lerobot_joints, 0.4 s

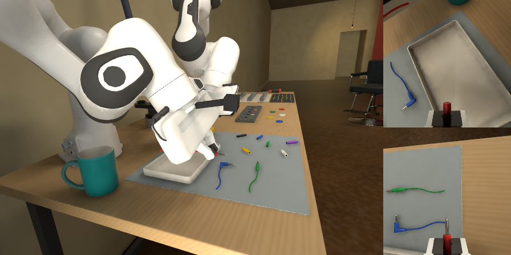R joints 84 -50 -114 148 -111 17 -122, 495 -392 101, 46 22 -86, 16 -97 -16, 8. L joints 62 34 0 111 77 22 57, 379 -225 102, -10 -59 -80, -92 37 -16, 8. Camera 685 -758 270, -52 81 -28, 85 52 -6
{"right_j1.pos": 83.7, "right_j2.pos": -50.1, "right_j3.pos": -113.8, "right_j4.pos": 148.0, "right_j5.pos": -111.4, "right_j6.pos": 16.7, "right_j7.pos": -121.9, "right_grip.pos": 10, "left_j1.pos": 61.8, "left_j2.pos": 33.7, "left_j3.pos": 0.0, "left_j4.pos": 110.7, "left_j5.pos": 77.3, "left_j6.pos": 21.8, "left_j7.pos": 56.6, "left_grip.pos": 10}

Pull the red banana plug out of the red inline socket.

{"right_j1.pos": 82.9, "right_j2.pos": -58.8, "right_j3.pos": -118.5, "right_j4.pos": 143.5, "right_j5.pos": -133.6, "right_j6.pos": 28.3, "right_j7.pos": -108.2, "right_grip.pos": 0, "left_j1.pos": 65.0, "left_j2.pos": 42.0, "left_j3.pos": 0.0, "left_j4.pos": 105.0, "left_j5.pos": 74.5, "left_j6.pos": 20.6, "left_j7.pos": 71.3, "left_grip.pos": 0}
